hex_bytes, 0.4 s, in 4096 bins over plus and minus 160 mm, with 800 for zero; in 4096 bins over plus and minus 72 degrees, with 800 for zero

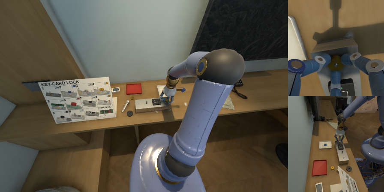R 171 620 462, 1 100 1, -55 1 -83, 21, tips 0 -18 147, 16 9 146, -17 9 147. Camera 702, 0 78 63, 100 0 0

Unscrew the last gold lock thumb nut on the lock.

7F97FF804801800794D0B80079181F85E85182A77F84182D
